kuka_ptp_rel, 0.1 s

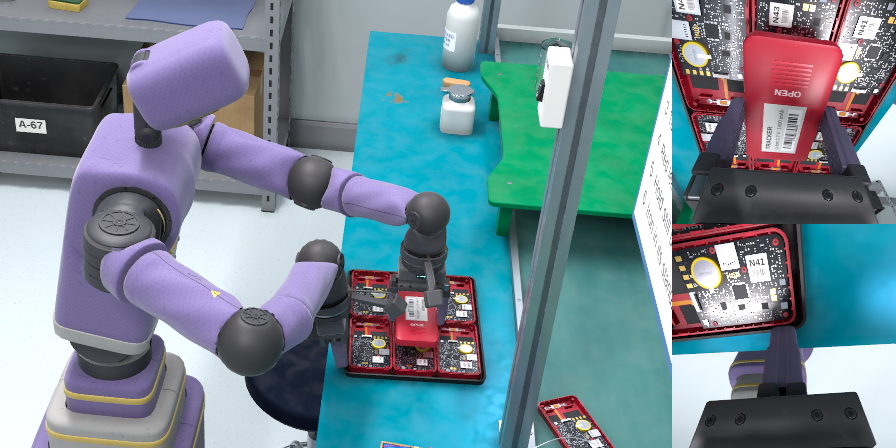R joints 97 42 -96 120 -109 81 -102, 371 -90 772, 22 1 -98, 4 -100 0, 0. L joints 84 -3 -51 50 53 -104 -46, 480 -8 802, 0 -6 -100, -100 -4 0, 63. Torso joints 209. Camera 408 -1341 1878, -4 82 -57, 100 8 5

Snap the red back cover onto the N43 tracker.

L: GRIP(53.0)
